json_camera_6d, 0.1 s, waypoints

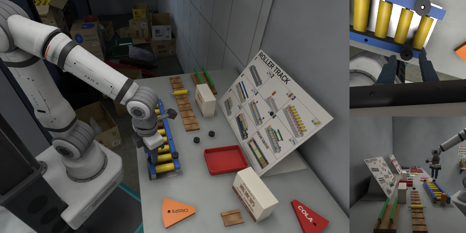R -80 126 721, 2 72 69, 58 56 -60, 38. Base. Camera 683, -1 -72 -69
{"arm": {"position": [-0.080, 0.126, 0.721], "rotation": [0.815, -0.410, 0.409, 0.579, 0.557, -0.596], "gripper": 0.038}, "base": [0.000, 0.000, 0.000]}

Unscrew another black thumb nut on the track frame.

{"arm": {"position": [-0.080, 0.147, 0.743], "rotation": [0.809, -0.417, 0.415, 0.588, 0.557, -0.587], "gripper": 0.038}, "base": [0.000, 0.000, 0.000]}
